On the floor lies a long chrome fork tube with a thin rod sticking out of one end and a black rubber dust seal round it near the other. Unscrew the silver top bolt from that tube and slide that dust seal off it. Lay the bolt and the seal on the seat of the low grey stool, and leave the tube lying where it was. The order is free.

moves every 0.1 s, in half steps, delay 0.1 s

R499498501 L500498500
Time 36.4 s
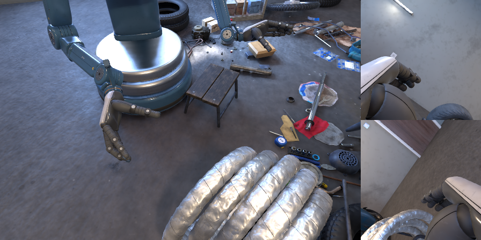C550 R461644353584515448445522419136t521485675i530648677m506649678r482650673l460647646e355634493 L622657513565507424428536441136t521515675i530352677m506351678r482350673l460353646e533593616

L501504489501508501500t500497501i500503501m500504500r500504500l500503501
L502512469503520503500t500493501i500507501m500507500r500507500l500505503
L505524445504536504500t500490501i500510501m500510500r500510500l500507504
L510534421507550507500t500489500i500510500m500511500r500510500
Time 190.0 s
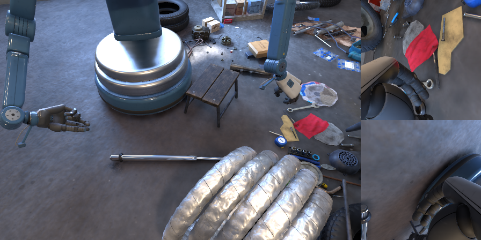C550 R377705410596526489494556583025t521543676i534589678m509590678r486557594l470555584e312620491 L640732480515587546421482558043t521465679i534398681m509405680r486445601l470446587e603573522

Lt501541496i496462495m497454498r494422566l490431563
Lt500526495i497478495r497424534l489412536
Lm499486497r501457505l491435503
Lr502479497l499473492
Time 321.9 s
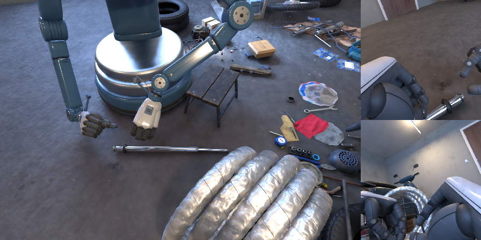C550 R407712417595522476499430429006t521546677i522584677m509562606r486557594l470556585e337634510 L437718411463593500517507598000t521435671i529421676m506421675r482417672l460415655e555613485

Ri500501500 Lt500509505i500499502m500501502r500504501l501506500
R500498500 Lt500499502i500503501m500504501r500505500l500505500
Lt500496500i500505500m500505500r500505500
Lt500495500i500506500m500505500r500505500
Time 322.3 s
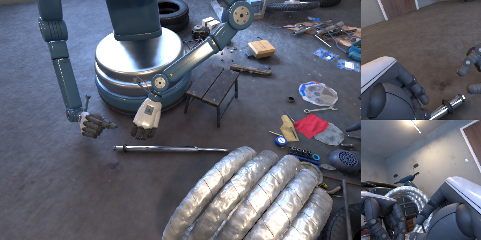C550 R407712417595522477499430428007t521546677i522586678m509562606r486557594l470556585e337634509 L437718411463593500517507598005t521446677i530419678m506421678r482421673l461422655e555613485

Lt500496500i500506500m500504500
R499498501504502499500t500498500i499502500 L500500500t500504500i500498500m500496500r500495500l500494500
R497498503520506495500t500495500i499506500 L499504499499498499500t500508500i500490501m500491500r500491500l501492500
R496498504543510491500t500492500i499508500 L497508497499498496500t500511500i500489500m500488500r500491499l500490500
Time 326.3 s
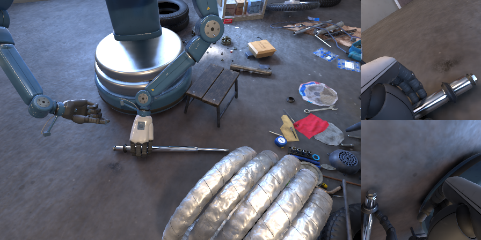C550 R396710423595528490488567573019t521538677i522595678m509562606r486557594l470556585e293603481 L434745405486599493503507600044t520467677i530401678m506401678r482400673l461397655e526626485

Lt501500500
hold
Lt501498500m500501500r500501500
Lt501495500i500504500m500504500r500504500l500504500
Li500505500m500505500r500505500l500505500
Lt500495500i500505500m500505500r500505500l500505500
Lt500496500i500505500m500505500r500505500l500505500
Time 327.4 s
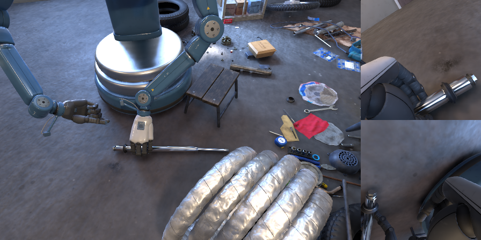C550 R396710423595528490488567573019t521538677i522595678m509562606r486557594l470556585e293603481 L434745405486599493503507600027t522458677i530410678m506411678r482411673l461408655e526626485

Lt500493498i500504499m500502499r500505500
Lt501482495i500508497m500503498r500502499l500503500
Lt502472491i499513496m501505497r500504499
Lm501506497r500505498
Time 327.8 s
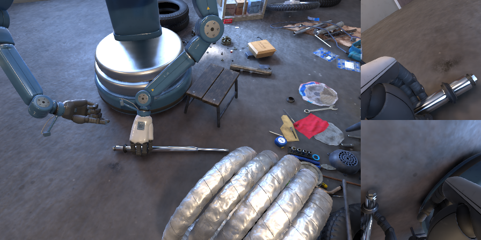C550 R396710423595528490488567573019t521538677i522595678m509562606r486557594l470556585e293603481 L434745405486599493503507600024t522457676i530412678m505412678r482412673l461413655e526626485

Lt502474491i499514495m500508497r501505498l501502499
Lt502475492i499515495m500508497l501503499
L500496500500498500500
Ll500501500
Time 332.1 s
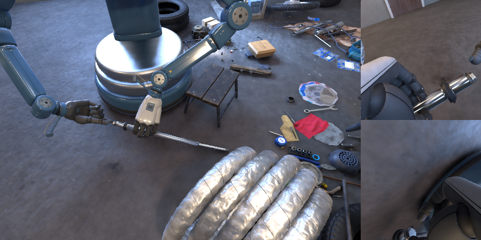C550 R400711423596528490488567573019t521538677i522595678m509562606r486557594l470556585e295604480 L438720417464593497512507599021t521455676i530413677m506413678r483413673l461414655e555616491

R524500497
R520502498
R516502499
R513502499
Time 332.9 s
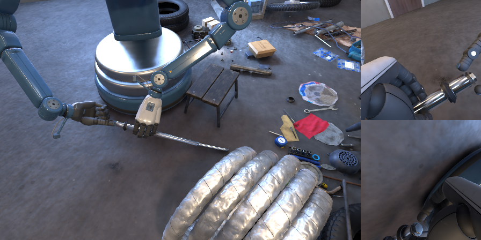C550 R407712422596528491488567573019t521538677i522595678m509562606r486557594l470556585e300607478 L438720417464593497512507599021t521455676i530413677m506413678r483413673l461414655e555616491

hold
hold
hold
R501496501
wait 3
R499496501t500505500i499496500
Rt500506500i500495500
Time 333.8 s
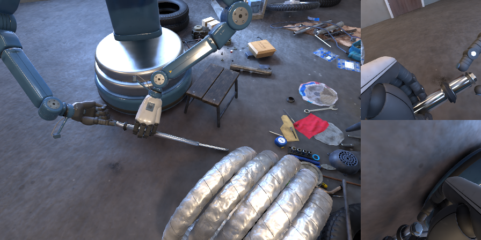C550 R407712422596528491488567573019t521538677i522595678m509562606r486557594l470556585e299607478 L438720417464593497512507599021t521455676i530413677m506413678r483413673l461414655e555616491

Rt500506500i500495500
Rt500503499i500497499
Rt501510497i501490497m500500497r500501497l500500498
Rt502518494i503482494m500499495r500500496l501500496 L501494499
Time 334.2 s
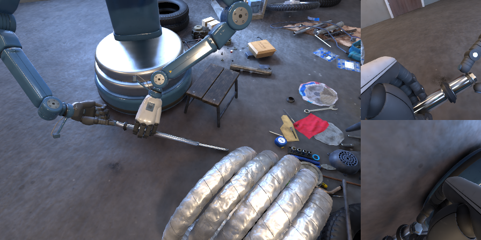C550 R407712422596528491488567573012t521543677i522590678m509562605r486557594l470556585e299607479 L438720417464593497512507599021t521455676i530413677m506413678r483413673l461414655e555616491

Rt502524493i504478493r500500496 Lt505475492i499512496r500505498
Rt502524492i504477492m500500495r500500496l501501496
Rt502519494i502484494m500500495r500500496l501501496
Rt502520494i502482494r500501496
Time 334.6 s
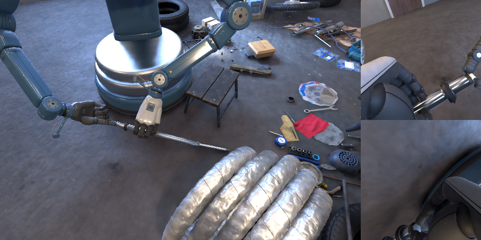C550 R406712422596528491488567573002t522549675i523583676m509561600r486557589l470556581e299607479 L439720416465593497512507599021t521455676i529413677m506413678r482413673l461414655e555616491

R506498500493498501500t502519494i502484495m500500496r500501496l500501497
R506498500480496502500t502517495i502485496m500500496r500501496l500501497
R504500502464492505500t502513496i502489496m500500496r500501496l500501497
R504500502449488508500t501509498i501492498m500500496r500501496l500501497
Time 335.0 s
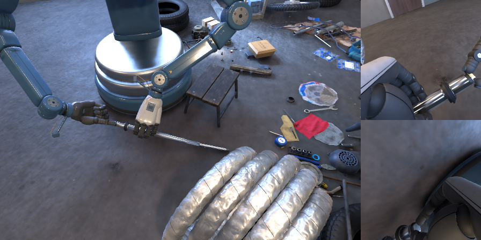C550 R406712422596528490486571569002t521549675i523583677m509562595r486558584l470557576e298606479 L439720416465593497512507599021t521455676i529413677m506413678r482413673l460414655e555616491

R504498502439486509500t501506499i501496499m500501497
R504496502436484509500t501504499i500499499m500501497r499502498l500501498
R504496502436484509500t501502500i500501500m500502498
R505498503436486509500t501500500i499502500m500501501r499502501l500500501
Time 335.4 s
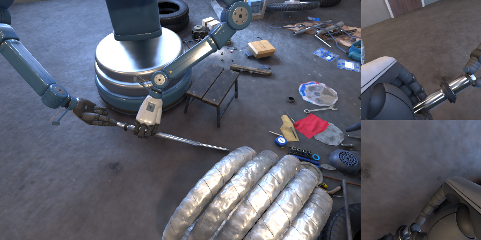C550 R406712422595529489476591533004t522548676i523584677m510563590r486559580l469559573e292603485 L439720416465593497512507599021t521455676i529413677m506413678r482413672l460415655e555616491

R505498503436486509500t500501500i500499500m500500503r500500502l501499502
R505496503434486508500t499503499i500498500m499500502r500500501
R504496502434486508500t499502499r500500501
R504498502436488506500m500500501r500500501l501500501
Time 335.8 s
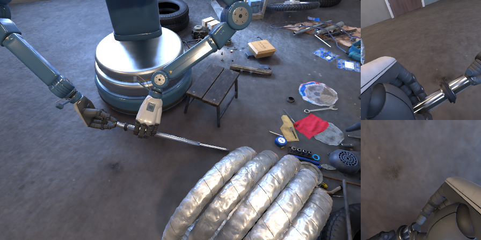C550 R406712422595530487469594485005t522548676i522586677m509563592r486560582l469558574e289602494 L439720416465593497512507599021t521455676i529413677m506413678r482413672l460415655e555616491

R506498500434488508500t500502500i501496499m500500502
R506498500434488508500t500503500
R504498502434488508500
R504500502434488508500
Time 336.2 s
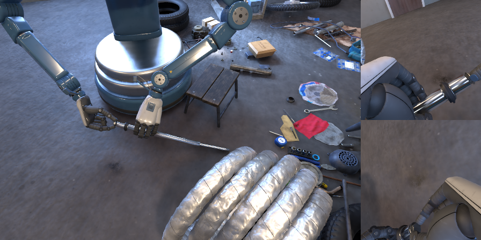C550 R406712422595528486469575441005t522548676i523585677m509563593r486560583l470558575e294609512 L439720416465593497512507599021t521455676i529413677m506413678r482413672l460415655e555616491

R504500502434490508500t500502499i500497499
R504500502436490506500t500501500i500499500
R504500502436488506500t500499500m500500502r500499501l500499501
R504500502434488508500t499500500m500499503r500499502l500499502e573542528
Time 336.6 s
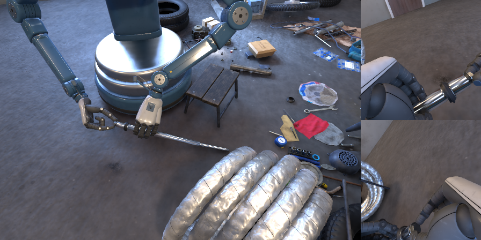C550 R406712422595527483474538411005t522548676i523586677m509563593r486560583l470558575e305617526 L439720416465593497512507599021t521455676i529413677m506413678r482413672l460415655e555616491

R504500502434488508500r500499502
R504500502436486506500t500499500i499500500m500500502r500500502l501500502
R504500499436484506500m500500503r500500503l501500502
R504500499436484506500l501499502
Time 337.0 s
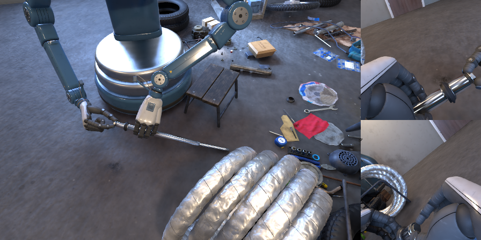C550 R406712422595525482483492402005t522548676i522586678m509562596r486559585l469557577e318624528 L439720416465593497512507599021t521455676i529413677m506413678r482413672l460415655e555616491

R504498499437484508500r500499502
R504498499437484508500t500502500i501497499
R504498499443484505500t500503500i501496499m500500499r500500498l500501499
R504498499454486503500m500501497r499501497l500501498
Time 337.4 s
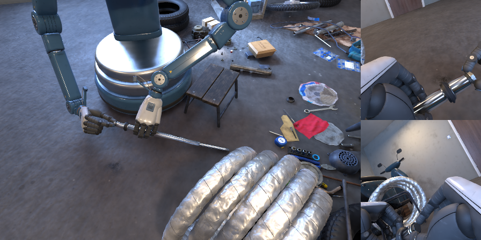C550 R406712422596523481496448414006t522547676i522587678m509562598r486558588l470556579e329630517 L439720416465593497512507599021t522455676i529413677m506413678r482413672l460415655e555616491

R504498499470490503500m500501496r499501497l500501497
Rt500502499i500498499r500501498
Rt500501500i500499500m500499500l501500500 Lt505476493i500511497
Rt499500500m500499502r500500501l501500501
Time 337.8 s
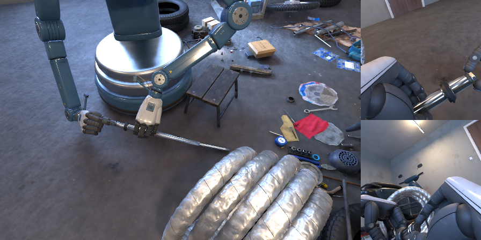C550 R406712422596521482502430428006t522547676i523586678m509563594r486559584l469557576e335632508 L439720416465593497512507599021t522455676i529413677m506413678r482413672l460415655e555616491

Rt500501500i500498500m500499503r500499502l501500502
R503496500t500501500
R501496499t500500499i500499500
R500496500t500499500m499500502r500500502l500499502
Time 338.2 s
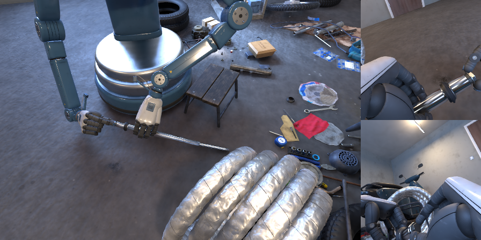C550 R406712422596521483502430428006t522547676i522587678m510562597r486558586l470557578e334632507 L439720416464593497512507599021t522455676i530413678m506413678r482413672l460415655e555616491

R497496500i499500500m499500503
Rr500499503l500499502
Rt500501500i500499499
Ri500499500m500500502l501500501
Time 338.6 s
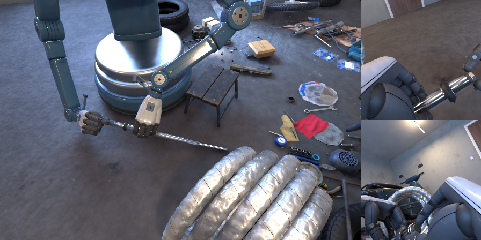C550 R405712422596521483502430428007t521546676i522587678m509561600r486558589l469556580e334632507 L438720416464593497512507599021t522455676i530413678m506413678r482413672l461415655e555616491

Rr500500501l501500501
Rt500503500i500497500m500500501
Rt500502500i500498499
Rt500498500i500502499m500500502r500500502l500500501
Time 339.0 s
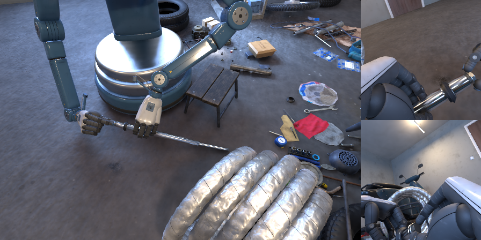C550 R405712422596521483502430428006t521547676i522586678m509561601r486558590l470556581e334632507 L438720416464593497512507599021t522455676i530413678m506413678r482413672l461415655e555616491

Rt500494500i499506500m500500503r500500503l500500503
Rt500493500i499507500m500500503
Rt500494500m500500502r500500502
R499498501t500497500
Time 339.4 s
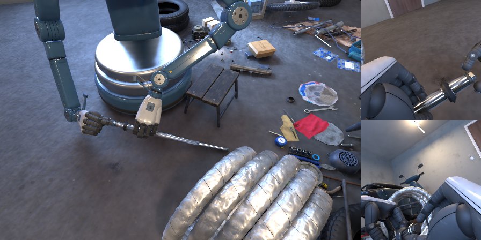C550 R406712422596520483502430428014t521541676i522591678m509562605r486558593l470556584e334632507 L438720417464593497512507599021t522455676i530413678m506413678r482413672l461415655e555616491

Rt500499500
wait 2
Lt503476492
R500498500519504497500
R501498501553512493500e462488577
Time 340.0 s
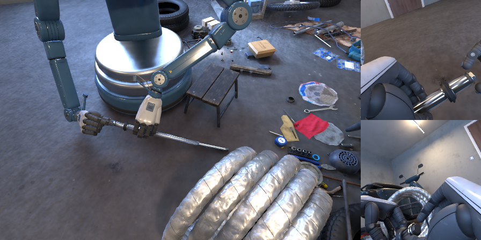C550 R405712422596520483502431428017t521539676i522593678m509562605r486557594l470556584e334632507 L438720417464593497512507599021t522455676i530413678m506413678r482413672l461415655e555616491

R501496504577520490500
R498494504584524489500
R497494503586526491500
R499496501586524491500m499500500
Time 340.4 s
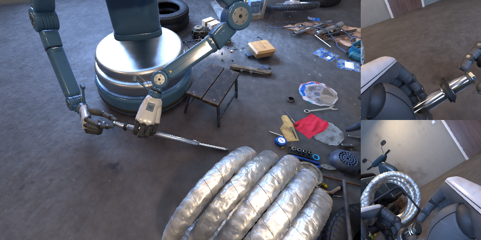C550 R406712422596522483488479403017t521539676i522593678m509562605r486557594l470556584e323628523 L438720417464593497512507599021t522455676i530413678m506413678r482413672l461415655e555616491

R500496503586524491500i500501500
R501496501586524491500
R501496501588524491500
R501494501588522491500i500501500
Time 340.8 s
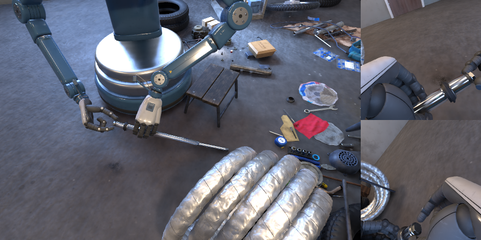C550 R406712422595525482473542414017t521539676i522593678m508562605r486557594l470556584e308618528 L438720416464593497512507599021t522455676i530413678m506413678r482413672l461415655e555616491

R501496501581518492500m499500500
R500498503574514493500
R497498500568512493500i500501500
R496496498564512494500m499500500e459444367
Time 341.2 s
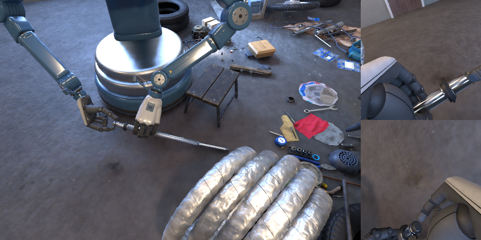C550 R406712422595528483468584457017t521539676i522593677m508562606r486557594l470556584e294609511 L438720417464593497512507599021t522455676i530413678m506413678r482413672l461415655e555616491

R499496499561510494500i501501500
R497498497561510494500m499500500
R496498496564510494500m498500500e505488434
R497496494567512491500i501500501 Lt502477493l501501499
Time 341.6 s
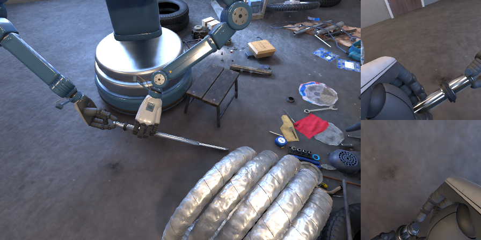C550 R406712423594529484471596503017t521539676i524593677m507562606r486557594l470556584e288600489 L438720416464593497512507599021t522455676i530413678m506413678r482413672l461415655e555616491

R502494496573512489500
R500496492583516488500i501500500
R500498492594520485500i501500500m499500500
R502498493600522483500
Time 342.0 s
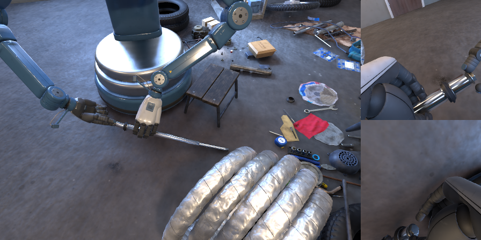C550 R406712423595530489482579559017t521539676i526593678m506562606r486557594l470556584e292601481 L438720416464593497512507599021t522455676i530413678m506413678r482413672l461415655e555616491

R503496492600524483500m499500500
R503498492597522483500m499500500
R503500492593522484500i501500500
R503500492564516488500m499500500
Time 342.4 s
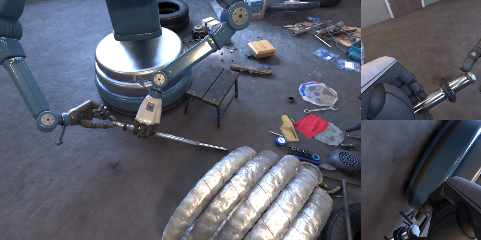C550 R406711423596526492503519598018t521539676i527593678m505562606r486557594l470556584e307610471 L438720416464593497512507599021t522455676i530413678m506413678r482413672l461415655e555616491

R503502495527506494500m499500500
Rm499500500
Rm499500500
Rm499500500
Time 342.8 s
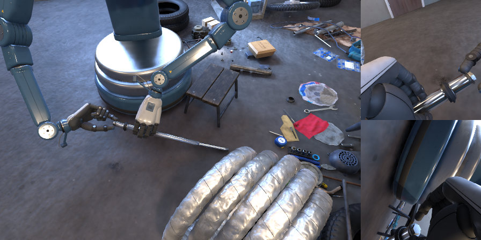C550 R406711422597524492508498600017t521539676i528593678m504562606r486558594l470556584e318615467 L438720416464593497512507599021t522455676i530413678m506413678r482413672l461415655e555616491

R500498500i500501500m499500500 Lr501505498l499501500
Rt500502500i499501500
Rt500506500i499498500
Rt500509500i500494500m499500500
Rt500504500i501491500
Rt501502499i501500499m498500500
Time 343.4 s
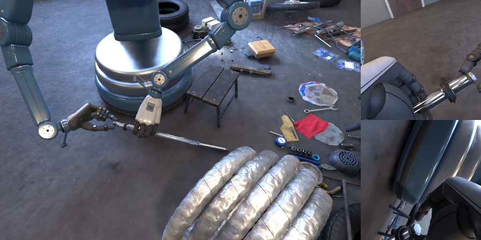C550 R406712422597524492508499600012t521543677i528592679m503562605r486558594l470556584e317615467 L438720417464593497512507599021t522455676i530413678m506413678r483413672l461415655e555616491

Rt501503498i499500498m500500498r500500498l501500498
Rt501509498i498497498m502500496r500500497l501500497
Ri496496499m503500496r500500496
Rm503500497l500500498
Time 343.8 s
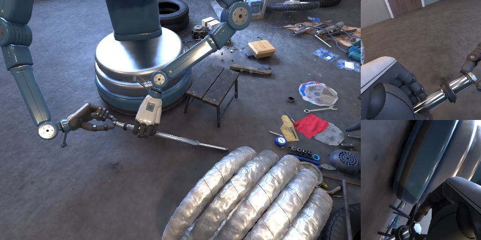C550 R406712422597524492509499600008t522545676i529588677m503562603r486558592l470556583e317615467 L438720417464593497512507599021t522456676i530413678m506414678r483413672l461415655e555616491

hold
Ri498497500m502500499
hold
R501498501496498501500t500505499
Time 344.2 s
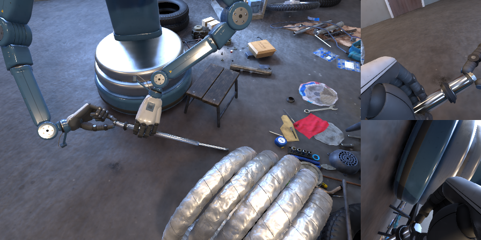C550 R406712422597524492509499600005t521547676i525586677m507561600r486557590l470556581e317615467 L438720417464593497512507599021t522456676i530414678m506414678r483413672l461415655e555616491

R503498503481496503500i499498499r499501499
R503498503461492505500m501501500
R503496503440486508500
R501496501427482511500t499505499
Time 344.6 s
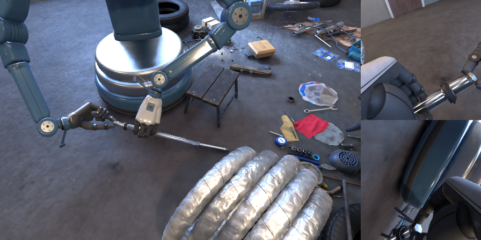C550 R406712422596525491504518598005t522547676i524586677m508562600r486558589l470556581e313613469 L438720417464593497512507599021t522456676i530414678m506414677r483414672l461415655e555616491

R503494503421480511500i499498500
R503494503421480511500t498505499 Lt503475492m500505498r500504498
R503496503420480512500t497504499
R503496503420480512500t496505499i500496499e449466533
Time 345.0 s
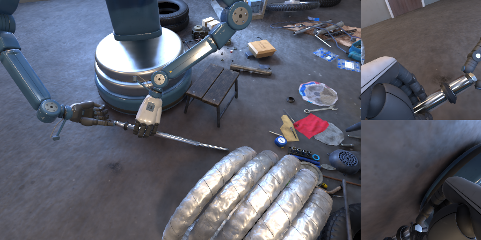C550 R406712422596527491488568573004t522549676i523586677m509562600r486558589l470556581e300606476 L438720417464593497512507599021t521456676i530414678m506414677r483414672l461415655e555616491

R503496506420482512500t496506498i500495498m500500499r500500499l501501499
R503496506423482513500t500508498i500495499
R503496506427484511500t500509498i500496499m500500498r500500498l500501498
R503496506431484510500i501495499 Lt504474492i500508498r500503499
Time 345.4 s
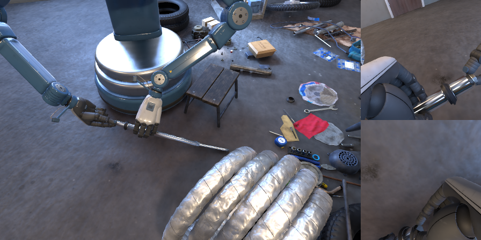C550 R405712421595529489473594522001t524550676i523584677m509562599r486558588l470557580e290601483 L438720417464593497512507599021t521456677i530414677m505414677r482413672l461415655e555616492

R504496507434486508500t497510497i501493498m500500498r500500498
R503498506434486508500t496510497i501491498r500501498l501500499
R503500506434486508500t496510497i501492498m500500498r500501498l501500498
R501500504433486509500t496511496i501492497m500501498r500501497l501501498
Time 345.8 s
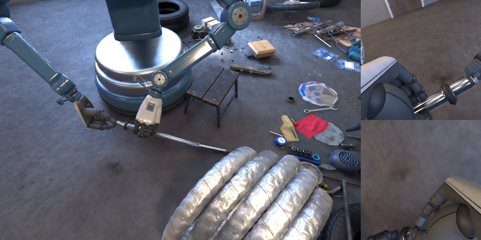C550 R406712421595529487468591473000t525554675i523581676m509562596r486559586l469557578e288601493 L438720417464593497512507599021t521457677i530415678m505414678r482413672l460415655e555616492

R501500504429486510500t496512496i502491497m500501497r500501497l500501497
R500502506423486510500t496509497i501494498m500501496r500501497l500501497
R498504507420486510500t495505499i500496499m500500496r500501497l500501497
R498506507420486510500t497503499i499500500m500501497r499501497 Lt505474492
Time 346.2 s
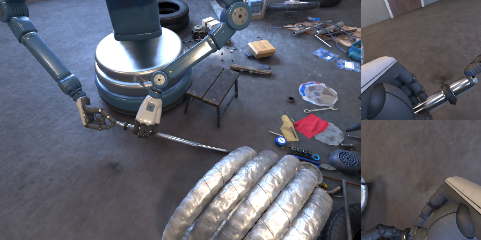C550 R406711421595528485471562427000t526558674i524576675m509563592r486560582l469558574e295610515 L438721417464593497512507599022t521457677i530414678m505414678r482413672l460414655e555616491

R497508505420486510500t496501500i499502501m500501498r499502498
R497508505420484510500t494489502i498508503m500498515r500497513l501497511
R498506507420484510500t492487503i499507503
R498506504420484510500t490485503
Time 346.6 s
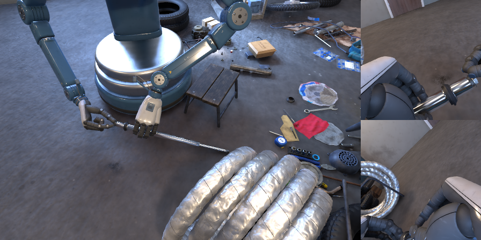C550 R406711421595525483480509402000t528556675i523582678m509561599r486558588l469556579e311620529 L438721417465593497512507599022t521457677i530414678m505414678r482413672l461414655e554616491

R500508506420482510500t489488502i500501500 Lt505473491
R500504500419480508500t491493500 L500488500i499511496
R503500500424480508500t500502499 Lt503476492m500506497
R503500500439484506500t503505499i500497499 Ll501500500
